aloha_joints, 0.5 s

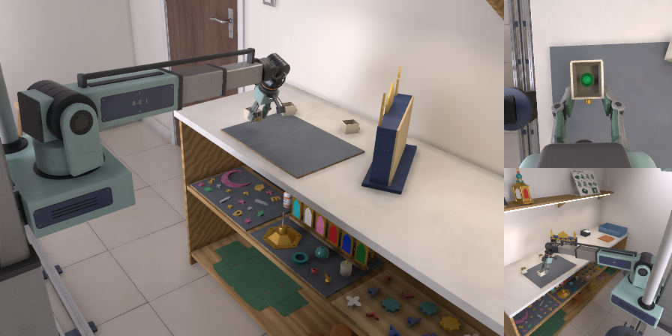R joints -11 84 151 151 25 -80 -82, 791 245 79, -1 42 -91, 100 0 0, 45. Torso joints 692. Base. Camera -218 -1088 801, 52 70 -49, 81 -59 1
[-0.198, 1.469, 0.151, 0.151, 0.435, -1.401, -1.436, 0.47, 0.692, 0.000, 0.000, 0.000]

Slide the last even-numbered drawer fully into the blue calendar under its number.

[-0.133, 1.465, 0.130, 0.131, 0.385, -1.246, -1.098, 0.41, 0.692, 0.000, 0.000, 0.000]
